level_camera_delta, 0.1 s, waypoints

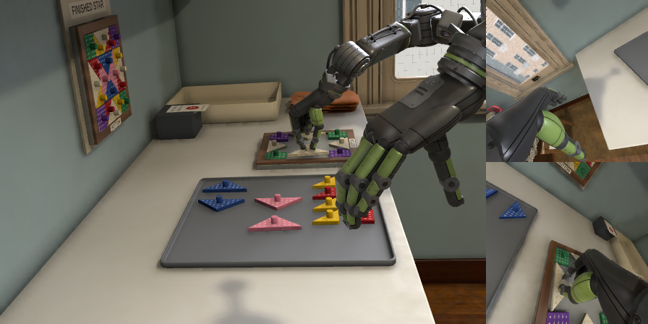R 120 416 1276, 0 100 0, -90 0 43, 2, tips 15 33 125, 16 57 126, 7 43 68, -10 42 60, -21 40 54. L 149 252 551, 0 100 0, 99 0 11, 96, tips 15 12 123, 21 -106 124, 4 -106 125, -13 -107 122, -28 -104 102. Base. Camera 1223, -3 33 94, 100 8 0

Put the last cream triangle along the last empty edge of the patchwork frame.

R500499501500500500498t500506498i501493498m500500500r500500500l500500499 L500500499500500500500 B500500501
